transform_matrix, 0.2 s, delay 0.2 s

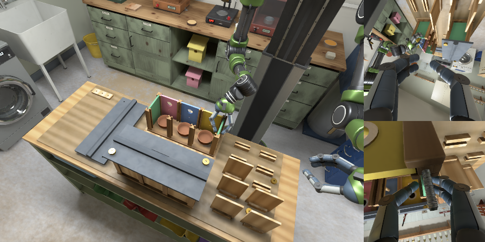R 482 -88 173, 60 23 -77, -24 97 11, 22, tips 0 -20 145, 12 19 147, -12 18 146. L 635 235 423, -30 -76 -58, 95 -18 -25, 21, tips 0 20 146, 12 -18 146, -12 -19 146. Base. Camera 1060 54 936, -53 -33 -78, -56 82 4
right matrix: -0.767 -0.236 0.597 0.482 -0.118 0.966 0.230 -0.088 -0.631 0.106 -0.768 0.173; gripper: 0.022; thumb: 0.000 -0.020 0.145; index: 0.012 0.019 0.147; middle: -0.012 0.018 0.146
left matrix: -0.085 0.952 -0.295 0.635 0.626 -0.179 -0.759 0.235 -0.775 -0.249 -0.581 0.423; gripper: 0.021; thumb: 0.000 0.020 0.146; index: 0.012 -0.018 0.146; middle: -0.012 -0.019 0.146
base: 0.000 0.000 0.000

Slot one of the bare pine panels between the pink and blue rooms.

right matrix: -0.739 -0.414 0.531 0.499 -0.283 0.906 0.314 -0.054 -0.611 0.082 -0.787 0.218; thumb: 0.000 -0.021 0.145; middle: -0.012 0.019 0.146
left matrix: -0.085 0.952 -0.295 0.635 0.626 -0.179 -0.759 0.235 -0.775 -0.249 -0.581 0.424; index: 0.012 -0.019 0.146; middle: -0.012 -0.019 0.147
